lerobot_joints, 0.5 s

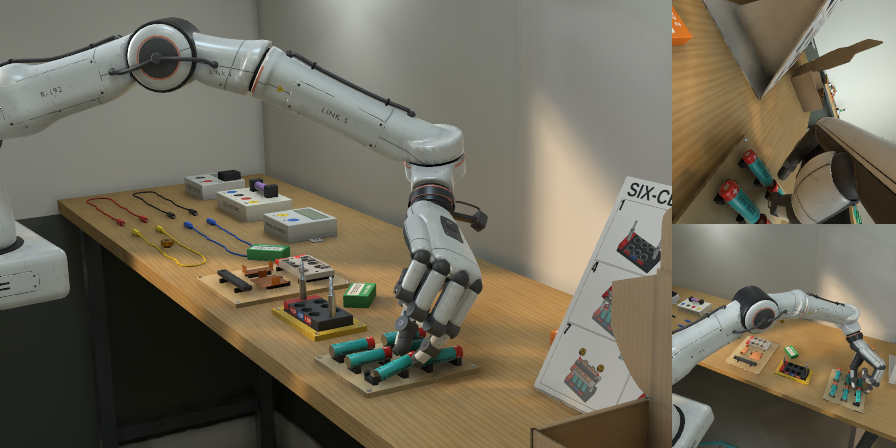R joints 39 65 52 -75 87 41, 495 -572 45, -52 5 -85, -10 -99 0, 9, tips 21 45 177, 22 89 178, 8 62 106, -14 57 93, -31 56 84. Torso joints 510. Camera -331 -1728 567, 51 83 -24, 85 -53 -3
{"j1.pos": 38.6, "j2.pos": 65.4, "j3.pos": 51.7, "j4.pos": -75.4, "j5.pos": 87.3, "j6.pos": 40.8, "grip.pos": 7, "thumb_x.pos": 21.2, "thumb_y.pos": 44.6, "thumb_z.pos": 176.7, "index_x.pos": 21.9, "index_y.pos": 88.8, "index_z.pos": 178.4, "middle_x.pos": 8.5, "middle_y.pos": 61.6, "middle_z.pos": 105.7, "ring_x.pos": -13.7, "ring_y.pos": 57.3, "ring_z.pos": 93.4, "little_x.pos": -30.6, "little_y.pos": 55.7, "little_z.pos": 84.2, "t1.pos": 510.1}

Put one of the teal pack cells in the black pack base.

{"j1.pos": 38.4, "j2.pos": 65.9, "j3.pos": 52.5, "j4.pos": -75.3, "j5.pos": 86.1, "j6.pos": 42.6, "grip.pos": 3, "thumb_x.pos": 21.2, "thumb_y.pos": 47.3, "thumb_z.pos": 176.7, "index_x.pos": 22.9, "index_y.pos": 85.1, "index_z.pos": 178.3, "middle_x.pos": 8.3, "middle_y.pos": 61.7, "middle_z.pos": 105.9, "ring_x.pos": -13.7, "ring_y.pos": 57.3, "ring_z.pos": 93.5, "little_x.pos": -30.3, "little_y.pos": 55.8, "little_z.pos": 84.3, "t1.pos": 510.0}
